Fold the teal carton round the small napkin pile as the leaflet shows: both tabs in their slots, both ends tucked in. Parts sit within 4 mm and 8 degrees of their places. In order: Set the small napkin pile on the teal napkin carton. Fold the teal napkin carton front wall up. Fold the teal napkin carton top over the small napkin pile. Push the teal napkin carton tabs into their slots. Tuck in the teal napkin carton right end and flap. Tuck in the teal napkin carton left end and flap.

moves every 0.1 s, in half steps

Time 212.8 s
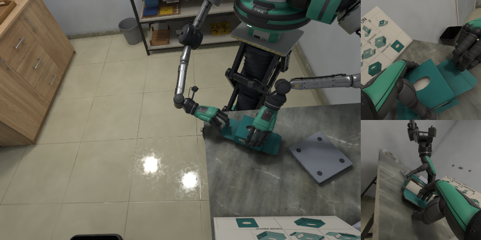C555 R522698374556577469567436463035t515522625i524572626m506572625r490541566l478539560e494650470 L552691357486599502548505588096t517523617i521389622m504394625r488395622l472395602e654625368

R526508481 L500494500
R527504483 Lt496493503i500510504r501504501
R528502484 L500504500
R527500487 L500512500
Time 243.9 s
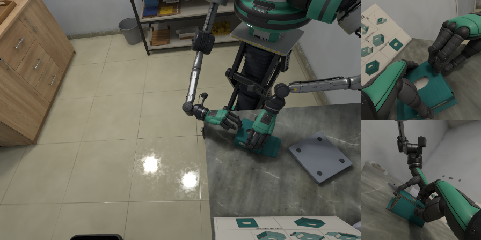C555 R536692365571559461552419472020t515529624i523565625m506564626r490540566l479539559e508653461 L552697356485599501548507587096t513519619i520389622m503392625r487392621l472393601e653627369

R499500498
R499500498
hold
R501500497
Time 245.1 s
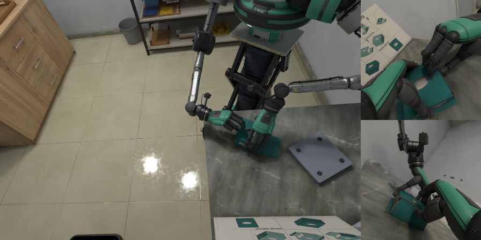C555 R539691363570560462553420471023t515527625i523565625m506564626r490540566l479539559e509653460 L552697356485599501548507587096t513519619i520389622m503392625r487392621l472393601e653627369

Rt500503500
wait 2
Rt500504499 L501502497500500500500
Rt500505499
hold
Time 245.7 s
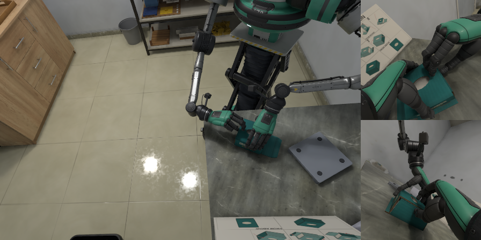C555 R539691363570561462553420471022t515528624i523565625m506564626r490540566l479539559e509653460 L552697356485599500548507587096t514519619i520389622m503392625r487393622l472394601e654627369

hold
Rt501504500 Lt500493502r500502501
L500500500
Rt501505499
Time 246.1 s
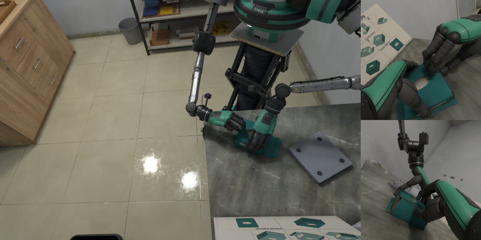C555 R539691363570561462553420471021t514529625i523565625m506564626r490540566l479539559e509653460 L553696355485599501548507587096t513519619i520389622m503392625r487392622l472394601e654627369

hold
hold
hold
Rt502504500 L500500500
hold
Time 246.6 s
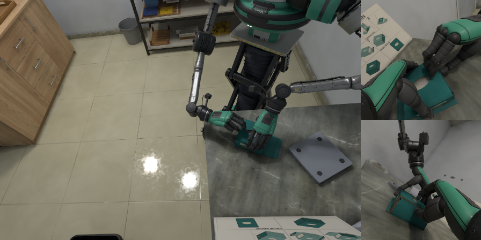C555 R540692363570560462553420471021t514529624i523565625m506564626r490540566l479539559e509653460 L553696355485599501548507587096t513519619i520389622m503392625r487392622l472394601e654626369

hold
hold
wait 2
Re488492496
Rt502503499e479488497
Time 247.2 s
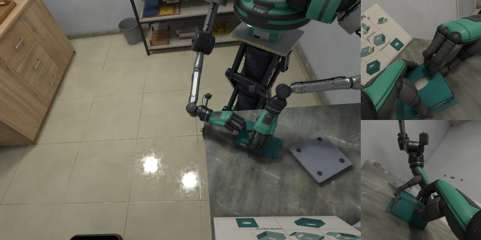C555 R540692363570560462553420471020t515529625i523565625m506564626r490540566l479539559e508652460 L553696355485599501548507587096t513519619i520389622m503392625r487392622l472394601e655626369

Re479488497
R501500502t502499499i500503500m500504500 L495502503t501496502i500507503m501503500r501502500
R497498502t502492499i500509500m500510500 L491510508502500499500t500499500i500501500m500501500r500501500
R492498505502500499500t502485499i500514500m500514500 L490514511503500498500t500500499i500500499m500499500r500499500l500499499
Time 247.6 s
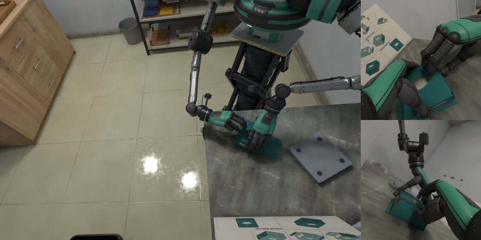C555 R540691363570560462553420472027t515527624i523568625m506569626r490540566l479539559e505651460 L552697355485599501548507587096t512520619i520386621m503392625r487392621l472394601e654627369

R487496509t502478499i500517500m500516500 L494512509t500501499i500500499m500498499r500498499l500498499
R482494509503502501500t500478500i500517500m500517500 L499508506t500502500i500498499m500498499r500497499l500497498
R481492508503506501500t499482501i500517500m500517500e475504528 Lt501502499i501500499m500497498r500497498l500497498
R484490508504510502500t499486501i500517500m500517500e474506534 L501502504t504507495i501496495m500490493r500492495l500492493
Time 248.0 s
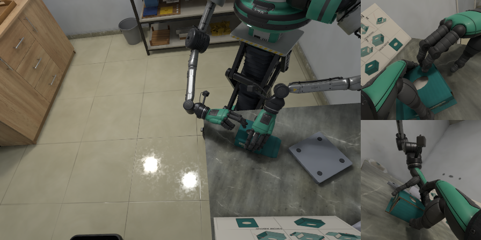C555 R536690365568562461553421468080t516499624i523593626m506593626r490540566l479539559e502652464 L552697356485599501548506587096t513523617i520383619m503389623r487388620l472390599e653628369

R487488509507510503500t499487499i500513499m500516499e476508537 L501496504t503512490i502489489m501489492r500485489l499488489
R488486508507510503500i500507499e481508536 L499488503t500513487i502484483m501484487r500483487l497486486
R491488508507512503500i500505499e485510536 L500474500t500507492i501489489
R490486507507512503500m500502500e489508534 L502460496500502500500t500502498i500496497m500492494r500494494
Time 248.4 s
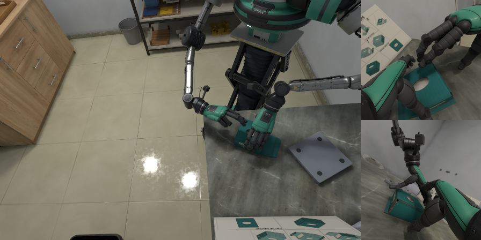C555 R533687366563565459552424460096t515489623i524606624m506606625r490540566l479539559e498654472 L552693357486599502548505587096t514536606i522369605m504372610r487371606l469376585e654627368

R490486507507512503500 L507452496499506503500m500497498l500498498
R494488506509516503500 L514454493499512506500
R501488504510520505500 L523458487495520508500
R507490503513522506500 L532464484495528510500
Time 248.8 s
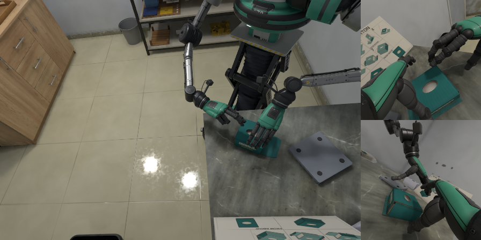C555 R532685367556571456548430448096t515488623i524606624m506607625r490540566l479539559e494654479 L555684355481598501558510581096t515536606i521370606m504370609r487369604l470376584e660617369

R510490501514526507500 L536468481493532512500i500500501
R512492500517530508500 L538472482493534512500
R512492500518530510500 L538478482494534513500
R510492501515528509500 L532486484496530512500
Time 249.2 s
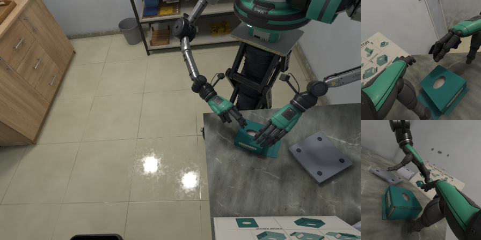C555 R534684367541579455539440430096t515488623i524606624m506607625r490540566l479539559e487650485 L563678351473596502575520563096t515536606i521370607m504370609r487369604l470376584e670601373

R507494500512522507500 L523494487497524509500
R506494501509516503500 L516500492497520507500
R506496501508512502500e481472489 L514502493497516507500
R512494500508514502500e506506501 L515502490497518507500
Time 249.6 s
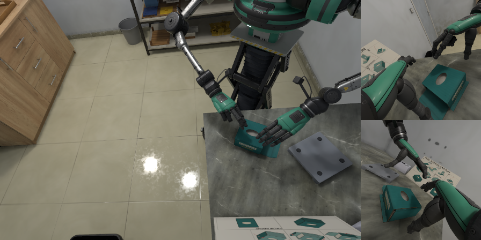C555 R535683367534584456532446422096t515488623i524606624m506607625r490540566l479539559e479640482 L566678349468595503582526551096t515536606i521370607m504370609r487369604l470376584e672596376

R516492499512520504500e539552515 L521504489495524510500
R515490497515528509500e561574520 L529504486493530512500
R509492496518532510500e567570511 L532504484493534512500
R507490496518532510500 L531506485494534513500
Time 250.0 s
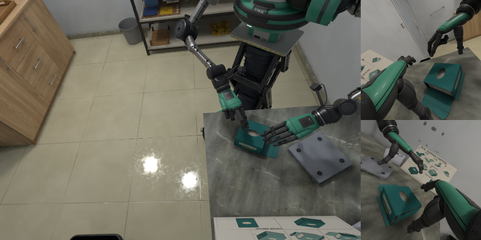C555 R538681367521590461518457411096t515488623i523606624m506607625r490540566l479539559e489652485 L572679346461592507589535530096t515536606i521370607m504370609r487369604l470376584e672593376

R508492495518532510500 L528506484494534513500
R511492495517530511500 L528508484494534513500
R513494494515530509500 L531508485494534513500
R516496492517530508500 L531506485493534512500
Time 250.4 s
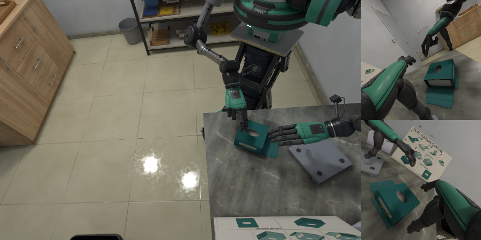C555 R539680366507595470499470405096t515488623i523606624m506607625r490540566l479539559e500659481 L578680342455588512589545505096t515536606i521370607m504370609r487369604l470376584e671596375

R520504487518530510500e541504449 L529506486493534512500
R523510480518530510500e541498442 L528506484493534512500
R524514475518530510500 L530506483496534512500
R527518473518528510500 L528506484496534512500
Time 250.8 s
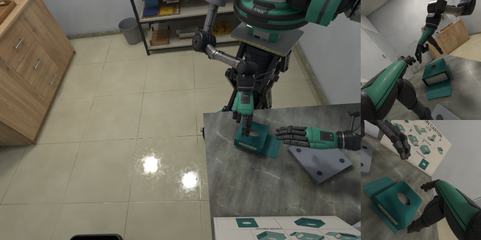C555 R544683362496598483478482404096t515488623i523606624m506607625r490540566l479539559e510659470 L584681339451585520583553480096t515536606i521370607m504370609r487369604l470376584e669603373

R527520473517528511500e548482435 L525506484493532512500
R529520474515528509500e539470432 L525504486495530510500
R524518475515528509500e535462432 L518504491497522507500
R521516477514526507500e534462439 L510502493498514504500
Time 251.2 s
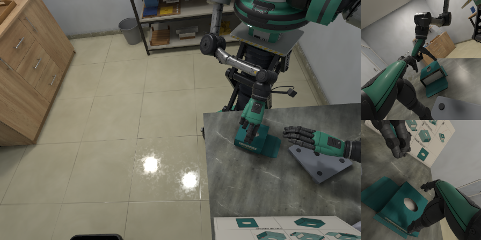C555 R549687357487599497459492409096t515488623i523606624m506607625r490540566l479539559e520654455 L589682336450582526573557463096t515536606i521370607m504370609r487369604l470376584e665612371

R515510483510518505500e527468454
R511506491507512503500e517478472
R505502497
hold
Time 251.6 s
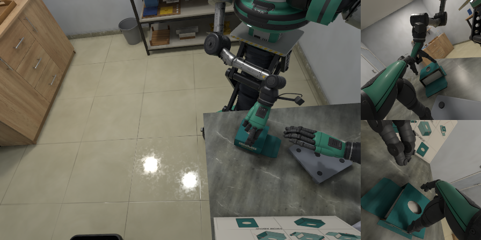C555 R551689355485599502452495412096t515488623i523606624m506607625r490540566l479539559e524649449 L589682336450582527573557462096t515536606i521370607m504370609r487369604l470376584e664613371

R500500500500500500500
hold
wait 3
R501498502
hold
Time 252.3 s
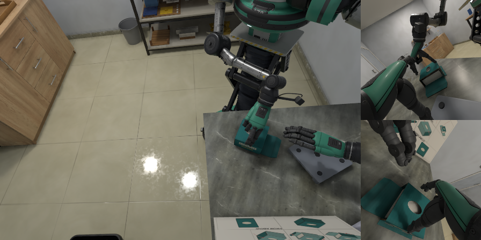C555 R551689355485599502452495412096t515488623i523606624m506607625r490540566l479539559e524649448 L589682336450582527573557462096t515536606i521370607m504370609r487369604l470376584e664613371

R501498502
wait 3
Rt500498499i500502499
Rt500492497i499509496m499505498r499501505l500500502
Rt500484491i498514491m499513492r498512532l500501518
